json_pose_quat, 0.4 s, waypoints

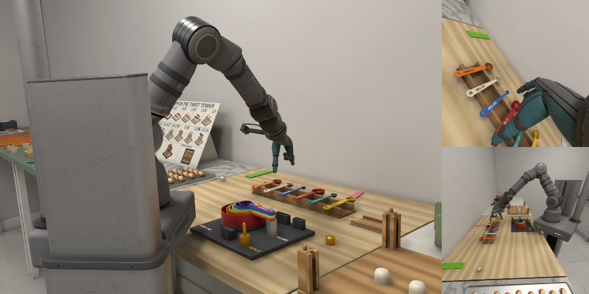R 401 -326 122, 1 -1 -100, 85 -53 1, 60, tips 12 -10 103, 13 89 104, 5 37 63. Base. Camera -929 -365 444, 97 16 -19, 16 -99 -6
{"arm": {"position": [0.401, -0.326, 0.122], "rotation": [0.008, 0.873, 0.487, 0.000], "gripper": 0.060, "thumb": [0.012, -0.010, 0.103], "index": [0.013, 0.089, 0.104], "middle": [0.005, 0.037, 0.063]}, "base": [0.000, 0.000, 0.000]}

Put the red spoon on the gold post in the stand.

{"arm": {"position": [0.398, -0.337, 0.107], "rotation": [0.003, 0.801, 0.599, -0.002], "gripper": 0.042, "thumb": [0.012, 0.002, 0.099], "index": [0.013, 0.072, 0.095]}}
